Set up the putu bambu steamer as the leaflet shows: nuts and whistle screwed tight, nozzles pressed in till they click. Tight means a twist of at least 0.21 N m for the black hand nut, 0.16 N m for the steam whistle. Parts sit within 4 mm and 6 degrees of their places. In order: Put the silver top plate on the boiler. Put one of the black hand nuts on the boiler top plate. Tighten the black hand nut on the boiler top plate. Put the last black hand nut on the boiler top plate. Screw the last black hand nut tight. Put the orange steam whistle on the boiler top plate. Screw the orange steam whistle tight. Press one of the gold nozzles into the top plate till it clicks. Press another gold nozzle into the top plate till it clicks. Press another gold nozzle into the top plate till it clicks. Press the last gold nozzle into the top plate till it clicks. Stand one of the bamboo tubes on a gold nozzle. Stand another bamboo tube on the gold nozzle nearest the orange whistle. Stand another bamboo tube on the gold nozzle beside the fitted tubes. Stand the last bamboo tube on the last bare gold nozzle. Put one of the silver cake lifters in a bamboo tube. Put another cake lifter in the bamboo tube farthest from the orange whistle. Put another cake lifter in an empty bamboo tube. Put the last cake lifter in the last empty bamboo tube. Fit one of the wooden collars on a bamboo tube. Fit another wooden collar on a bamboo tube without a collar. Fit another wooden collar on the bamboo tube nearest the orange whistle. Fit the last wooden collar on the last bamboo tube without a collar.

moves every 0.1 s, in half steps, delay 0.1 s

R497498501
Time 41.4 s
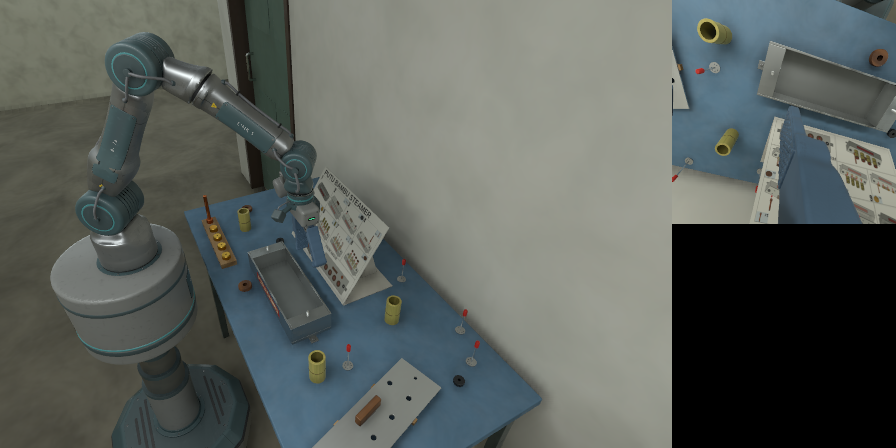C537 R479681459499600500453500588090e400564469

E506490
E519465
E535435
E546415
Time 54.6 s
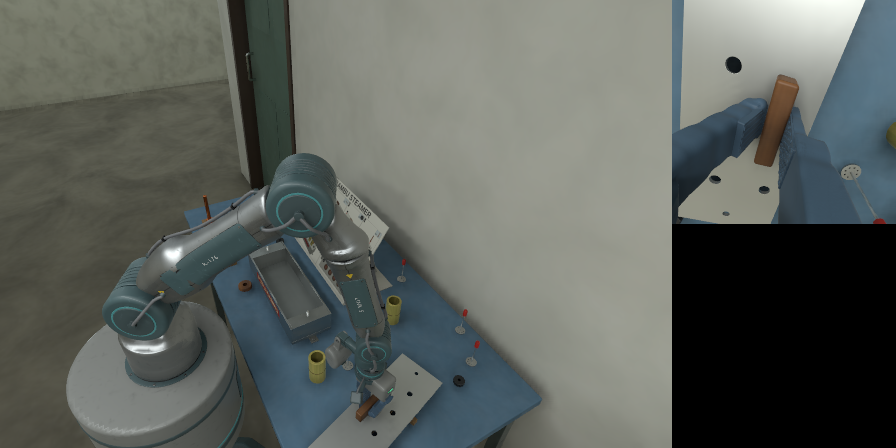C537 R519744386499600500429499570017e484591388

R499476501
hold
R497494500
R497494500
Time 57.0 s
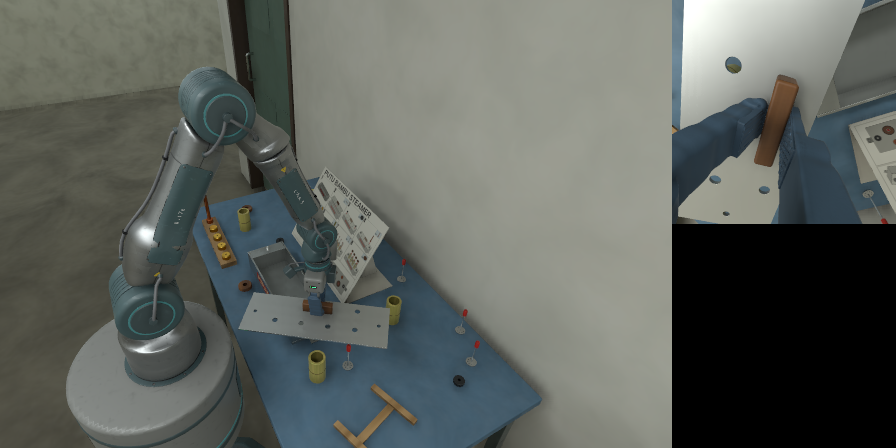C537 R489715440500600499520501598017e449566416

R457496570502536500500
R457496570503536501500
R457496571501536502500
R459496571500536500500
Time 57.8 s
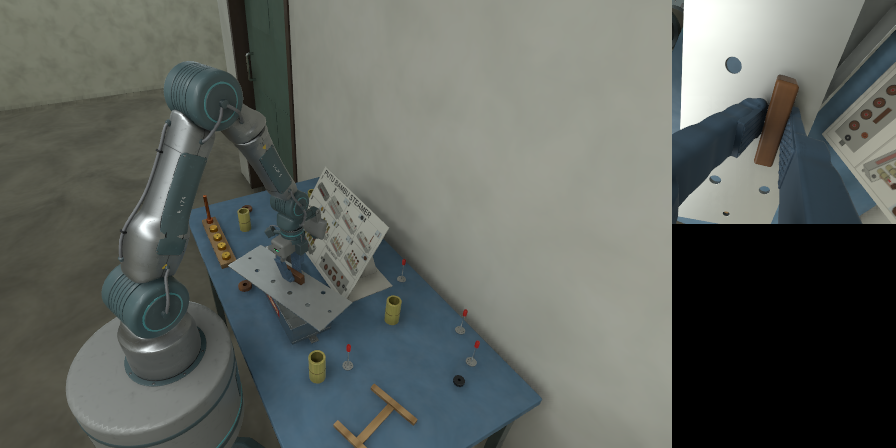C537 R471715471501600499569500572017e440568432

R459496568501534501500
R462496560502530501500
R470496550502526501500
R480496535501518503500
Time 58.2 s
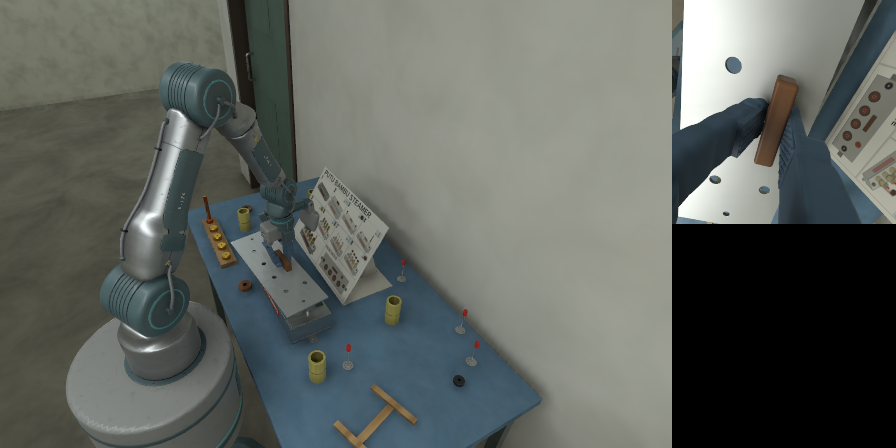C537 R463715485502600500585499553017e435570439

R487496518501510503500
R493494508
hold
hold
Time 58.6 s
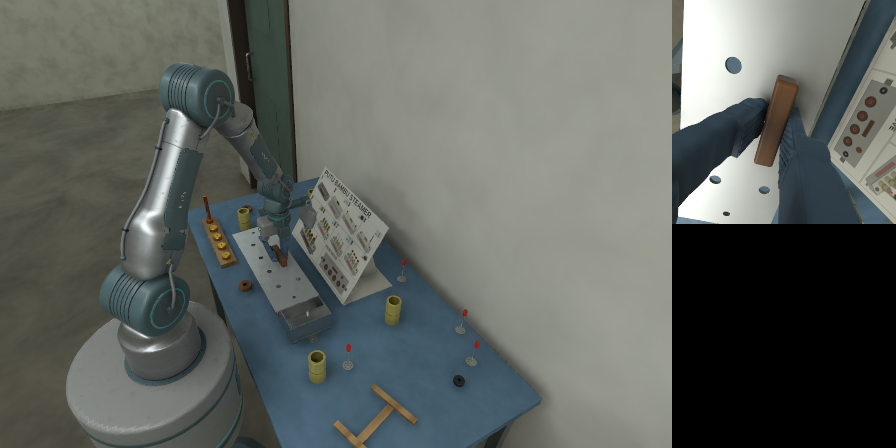C537 R461715489501600500588499547017e434571442

hold
R499494497499500502500
R501496498
R507500499
R515506501
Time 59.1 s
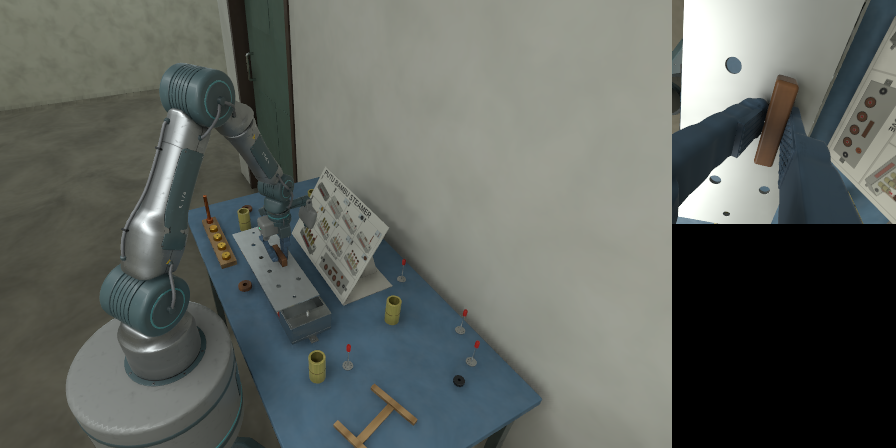C537 R461715489500600500588500547017e434571442

R527518505499502502500
R536528510
R536536510
R527540505502502501500
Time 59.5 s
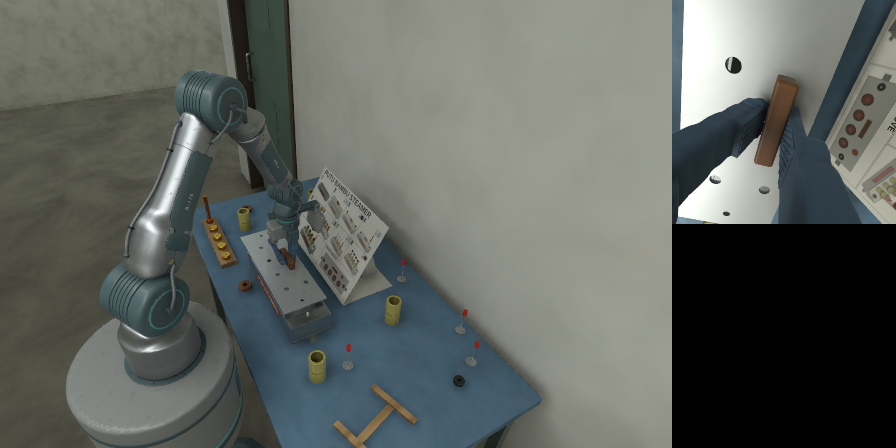C537 R468721491500600499589501546017e439576446

R512538502
R504530497
R499520497
R497510496
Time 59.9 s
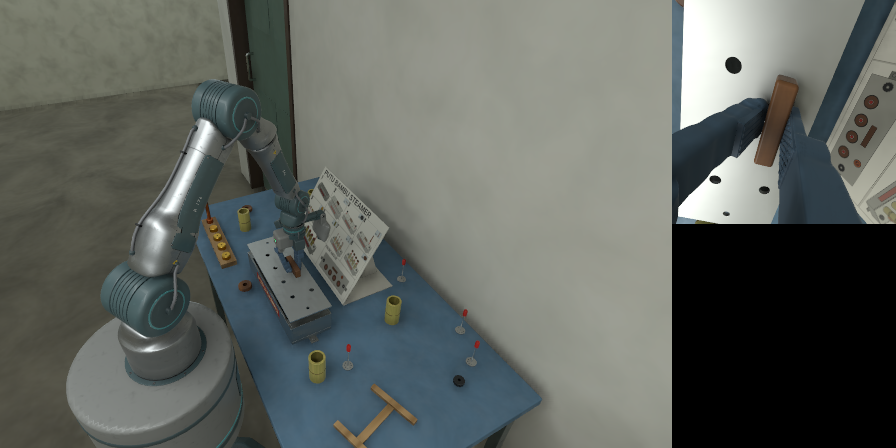C537 R470730492499600500589500546017e444582451

R497504496
R497504496
R499504497
R499504497
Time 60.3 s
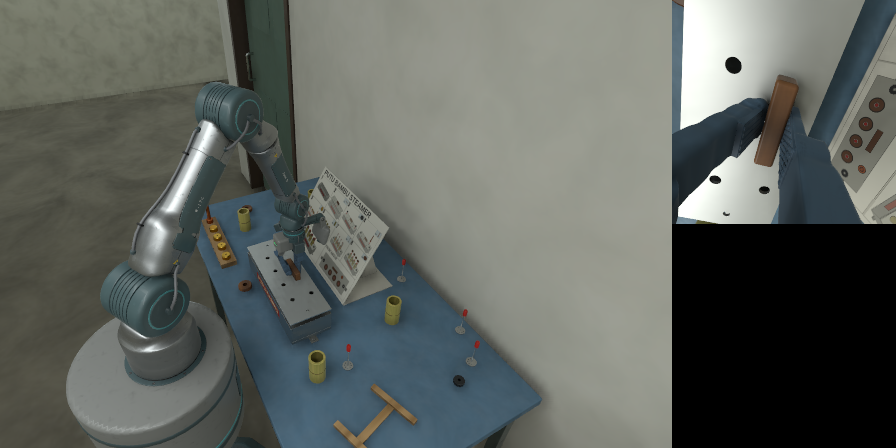C537 R470732492500600500589500546017e445584453

R499500497
hold
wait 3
R500494496
hold
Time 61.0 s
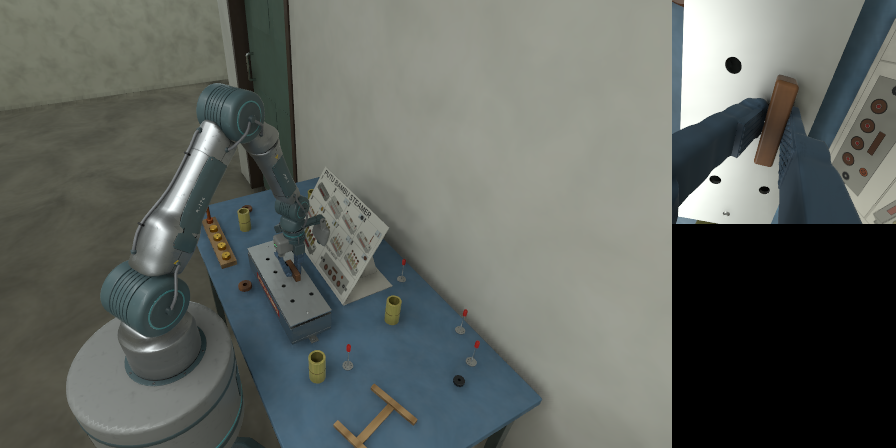C537 R470733492500600500589500546017e446584453

R500494496
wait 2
R499500497
R499504497
R499506497
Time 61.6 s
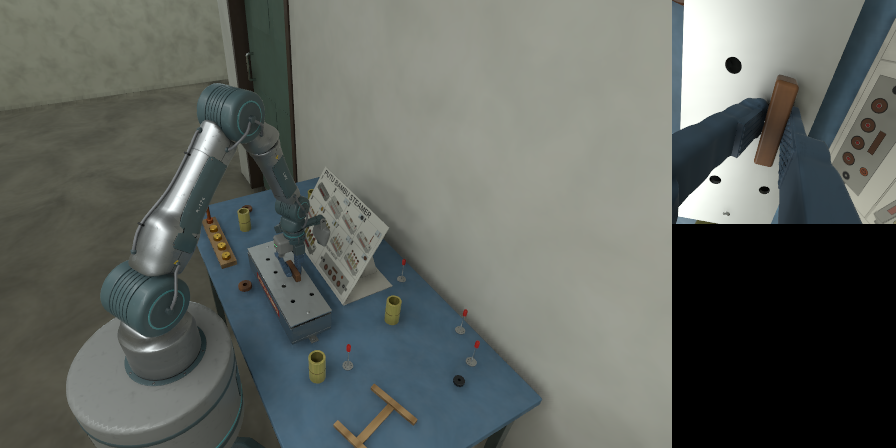C537 R470734492499600500589500546017e446585454

R499504497
R499502497
R499504497500500500511
hold
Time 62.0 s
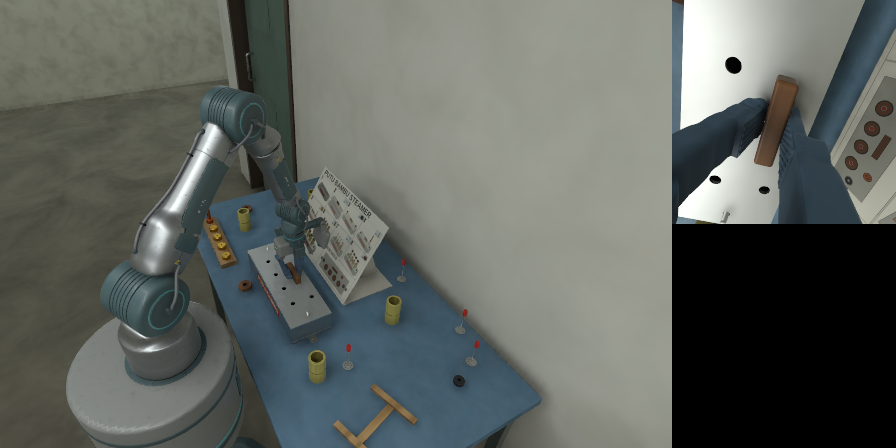C537 R470736492499600500589500546017e447586455

hold
hold
hold
R501492498
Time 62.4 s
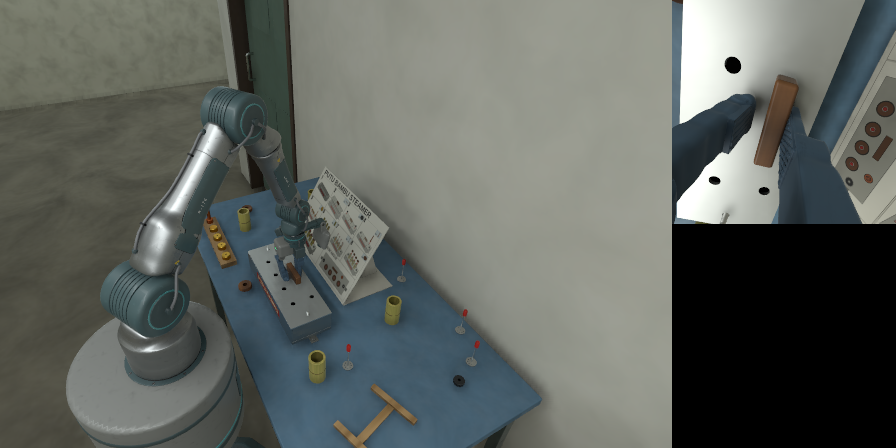C537 R470736492499600500589501546029e447587455

R504486500
R503476499
R501464498
R498444499500498500500
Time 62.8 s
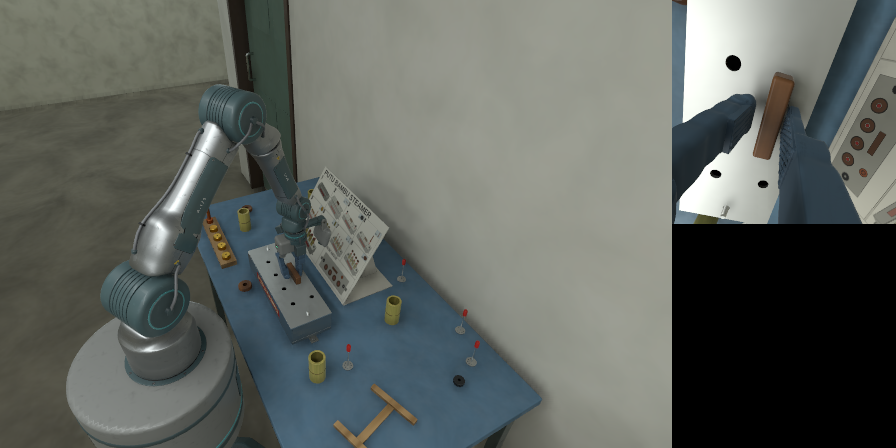C537 R471733492499600500589501546029e446585454

R495432504500492500516
R492442520500480500500
R486466538500466500500
R478486559500448500500
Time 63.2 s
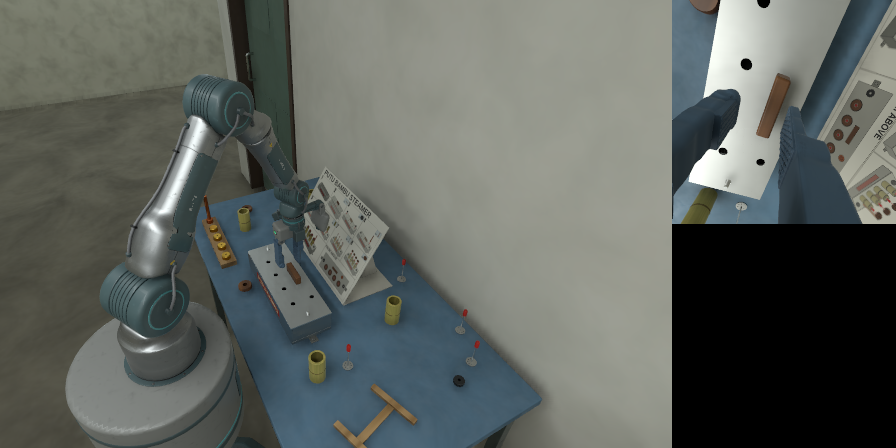C537 R470721495500600500584500555045e442578449

R472494573500434500500
R469496580500428500500
R467498581500426500500
R467498583503426501500
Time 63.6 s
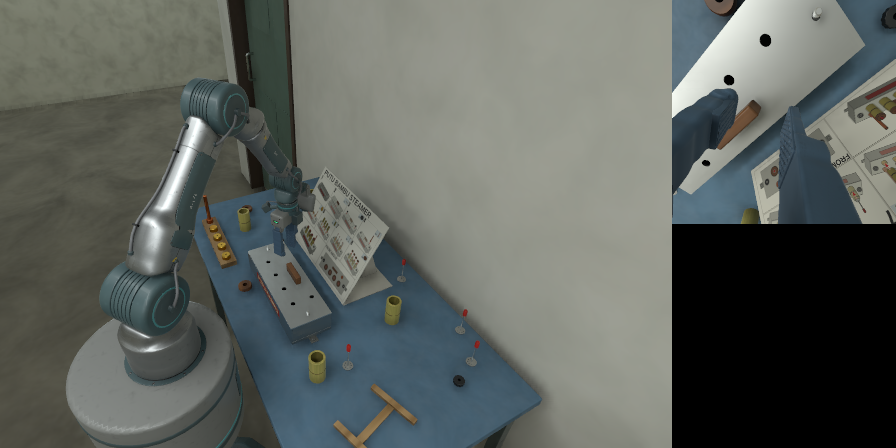C537 R464721511500600499548501588045e438582455

R469498582503426501500
R470496582502426499500
R468498584502424500500
R469510584502424500500
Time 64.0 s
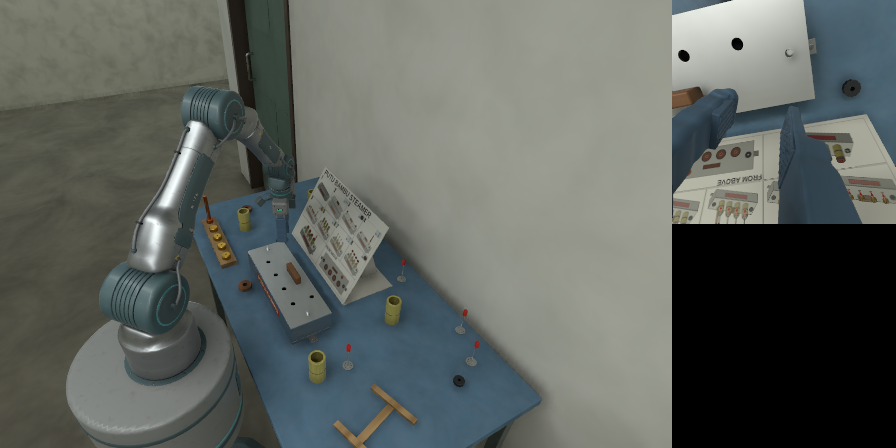C537 R458721530500600499494501600045e434589464

R471524583502426500500
R471544581502428501500
R471560575502432501500
R477568561502444501500
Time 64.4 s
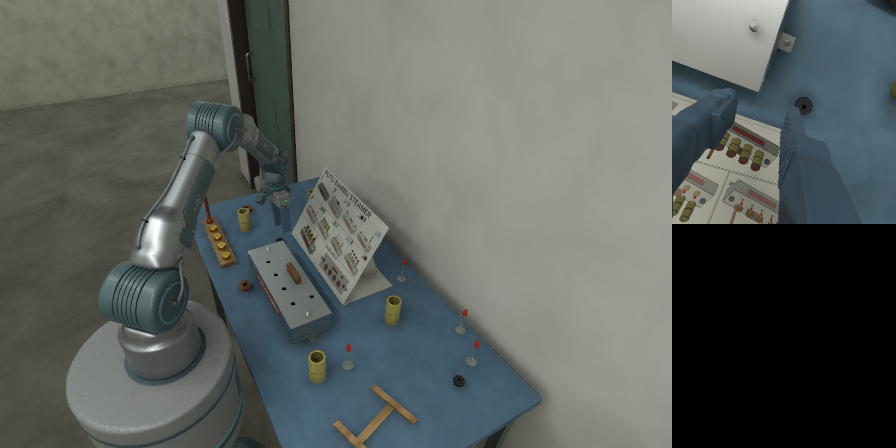C537 R451728548500600499442501582045e431601475

R481564546502458501500
R489546526503474500500
R495528510503488500500
R498510501
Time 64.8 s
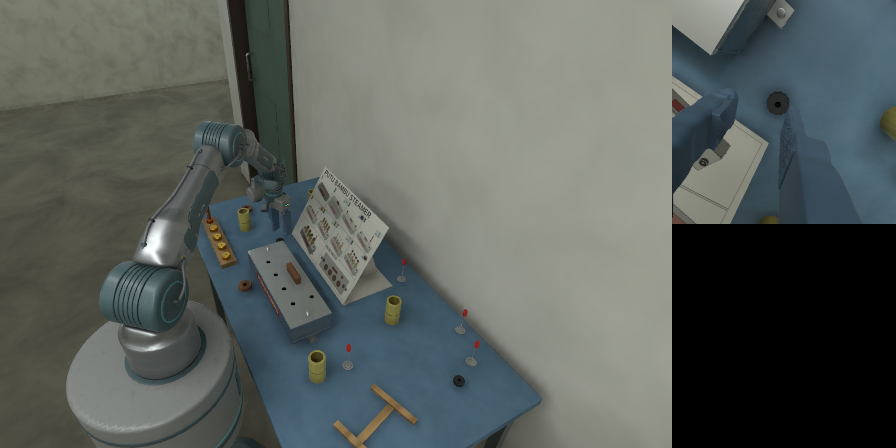C537 R448740557500600499422501562045e429617483

hold
hold
hold
R499496498
R496498501
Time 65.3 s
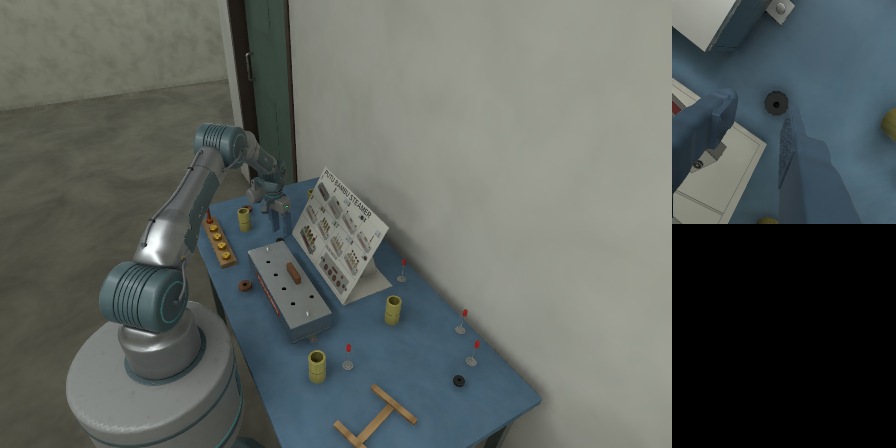C537 R448742557500600499422500562045e429618484

R492504503
R491512507502500499500
R494526505
R496538501
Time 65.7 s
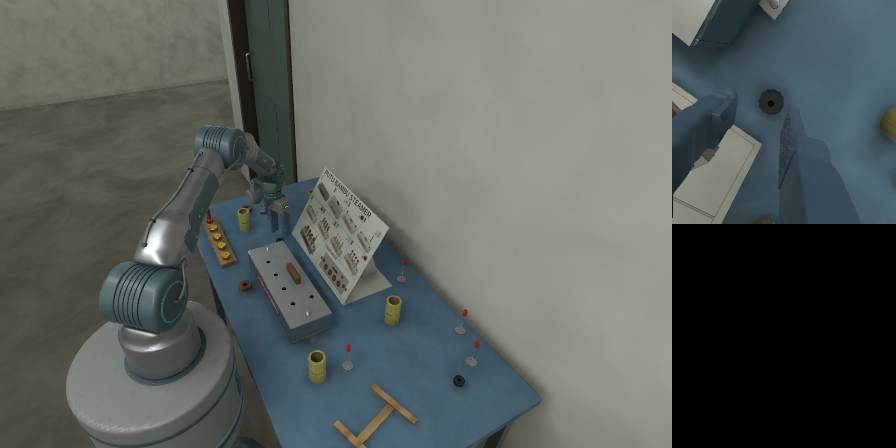C537 R447744559500600500422500562045e429620485

R499542498
R499538498
R500526497
R499514496
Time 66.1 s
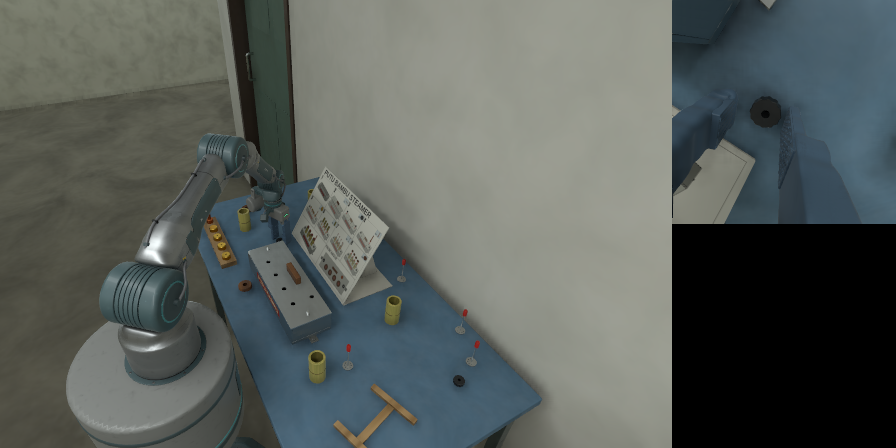C537 R446753559500600500422500562045e429626487

R502506496
R505504493
hold
hold
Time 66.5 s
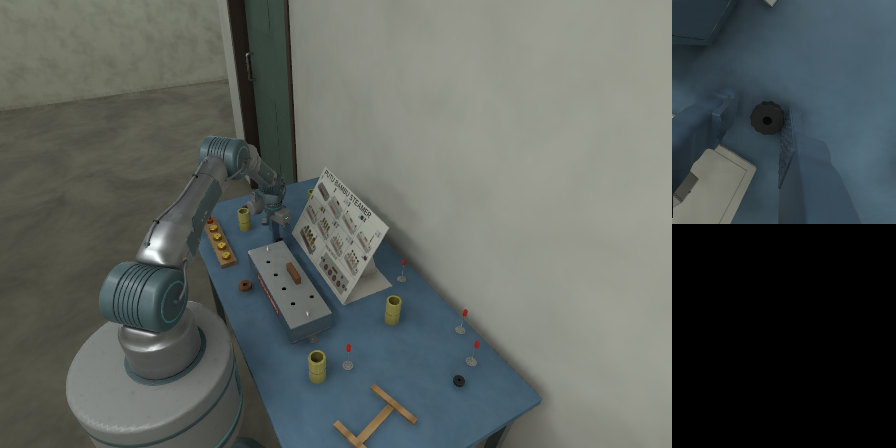C537 R447755559500600500422500562045e429628487

R498498497
R498498497500500500460
R499498496500500500460
R500496497500500500460
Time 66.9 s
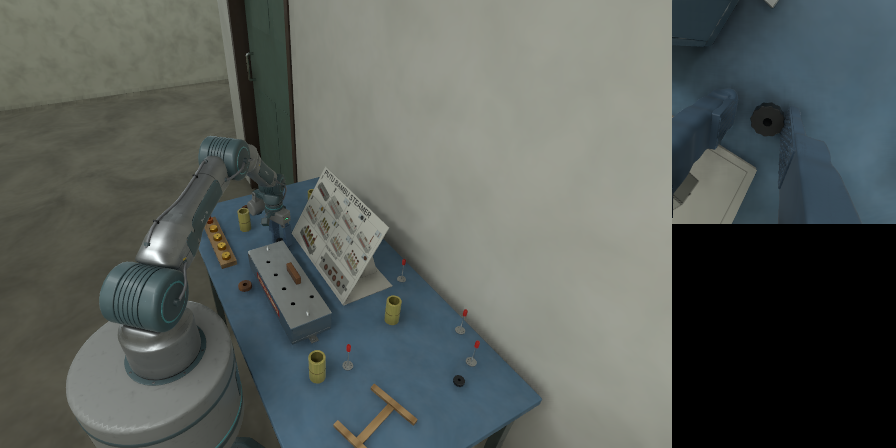C537 R447755558500600500422500562043e429628487

R500496497500500500465
R499496498
hold
R499492498
R499486496
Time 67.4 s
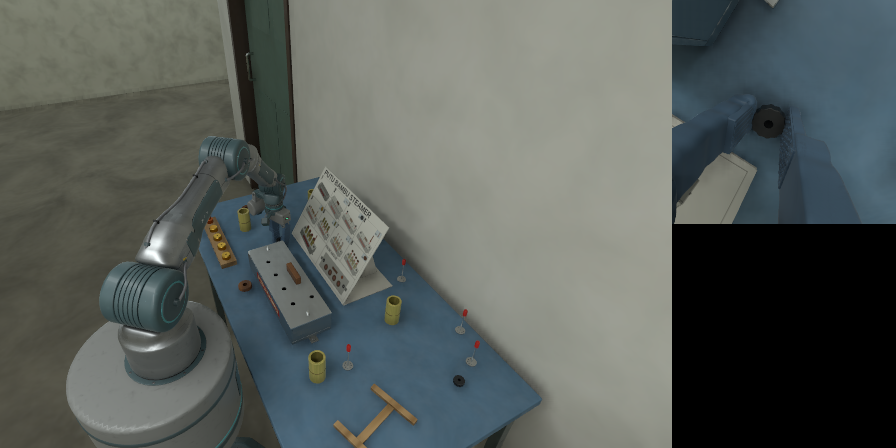C537 R447755558500600500422500562028e429628487

R499470496
R500454497
R499448498
R498456497
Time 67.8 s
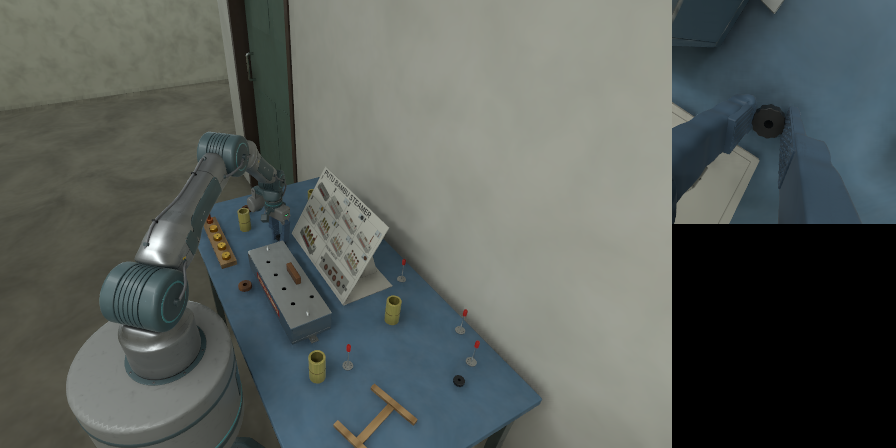C537 R447750558500600500422500562028e429624486

R498472497
R500486497
hold
hold
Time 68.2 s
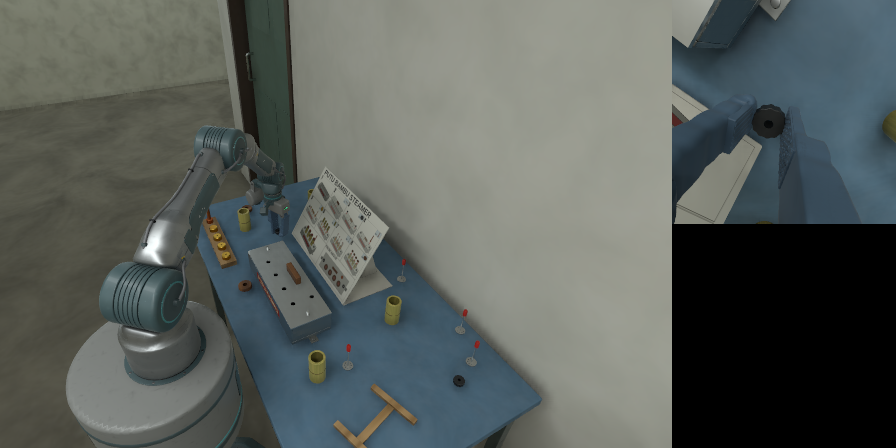C537 R447744558500600500422500562028e429620485

R499496498
R499490498
R498478497
R497456490500492500500
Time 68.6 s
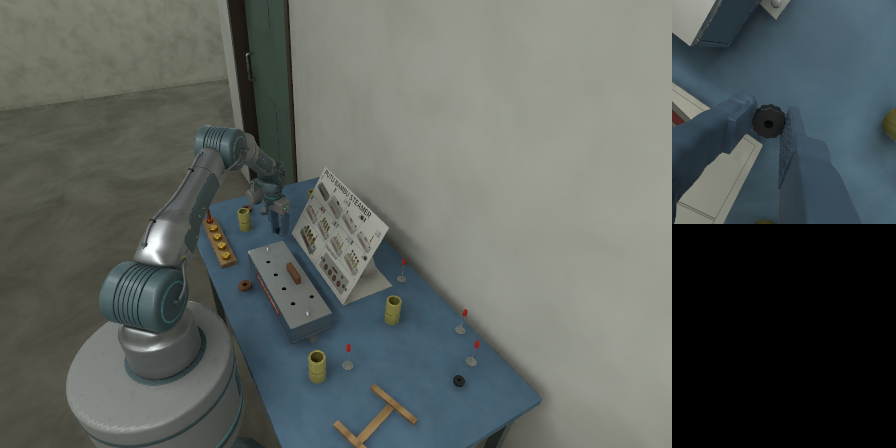C537 R447743558500600500422500562028e429620485

R493434482500482500500
R491422472500468500500
R487424460500454500500
R484440449500442500500
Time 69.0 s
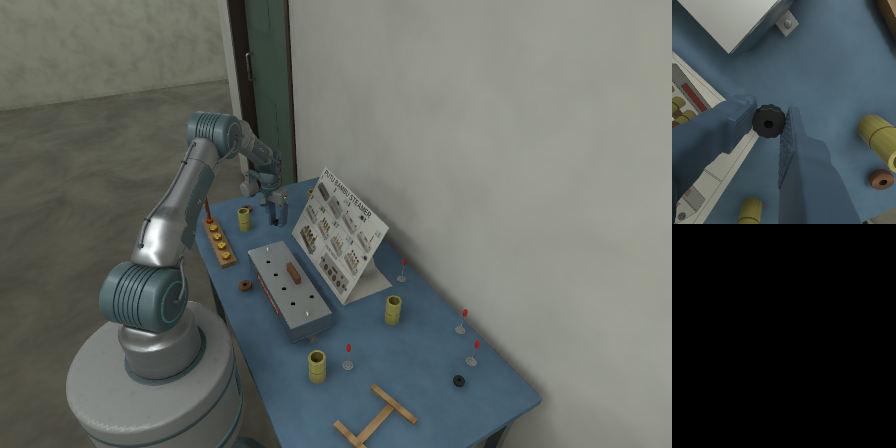C537 R446730554500600501412500547028e428609480

R481464445498434501500
R481484443497430499500
R480494441498430498500
R480496441500430500500
